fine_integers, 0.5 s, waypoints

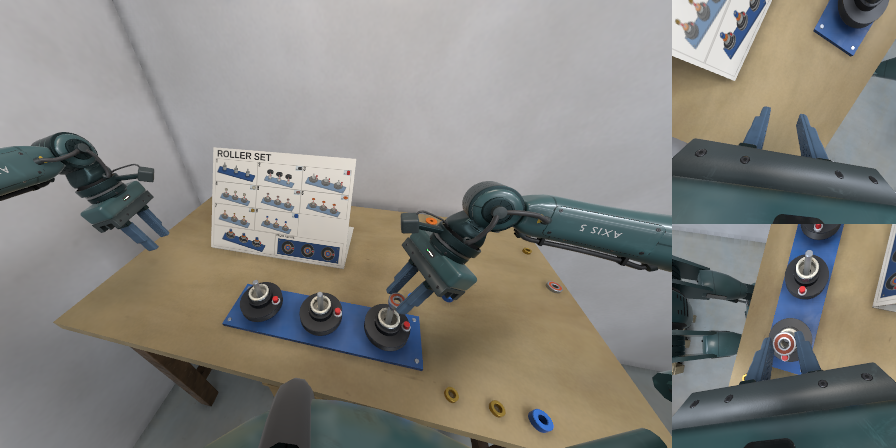R 329 -162 140, -5 50 -86, 100 8 -1, 30. L 564 336 146, -3 -27 -96, -100 9 0, 38. Base. Camera 115 -13 491, 78 -12 -61, -16 -99 0
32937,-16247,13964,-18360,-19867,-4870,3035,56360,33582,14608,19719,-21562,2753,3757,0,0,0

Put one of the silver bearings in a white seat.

33229,-15686,13164,-18499,-19807,-4918,40,56294,33494,14535,19703,-21559,2741,3757,-5,-14,-1
